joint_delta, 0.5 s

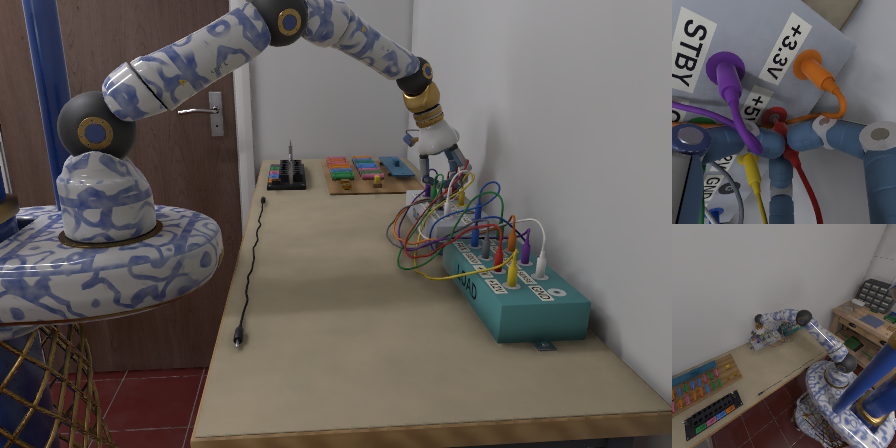R joints -14 54 19 63 -34 47 42, 706 240 934, 39 0 -92, 92 0 39, 6, tips 0 -8 130, 12 5 133, -12 4 133. Torso joints 539. Base. Camera 361 -862 1215, 8 95 -31, 100 -8 0

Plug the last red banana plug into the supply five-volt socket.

R505520515457519546471494t500502499i491497494m510497494 B500500500
